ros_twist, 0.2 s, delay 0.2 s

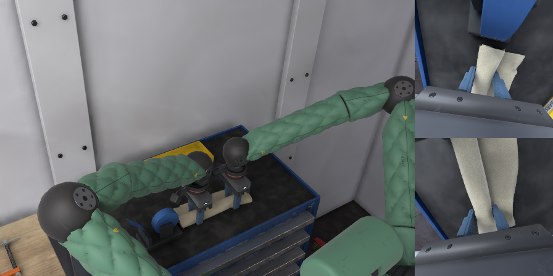R 615 -68 16, 0 0 -100, 100 0 0, 38. L 614 68 17, 0 0 -100, 100 0 0, 38. Base. Camera -258 606 1148, 66 -42 -62, -51 -86 4

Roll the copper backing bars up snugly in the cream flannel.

right_twist: {linear: {x: -0.001, y: 0.000, z: 0.100}, angular: {x: 0.00, y: 0.00, z: 0.00}}
right_gripper: {position: 0.038}
left_twist: {linear: {x: -0.003, y: 0.002, z: 0.100}, angular: {x: 0.00, y: 0.00, z: 0.00}}
left_gripper: {position: 0.038}
cmd_vel: {linear: {x: 0.000, y: 0.000}, angular: {z: 0.00}}
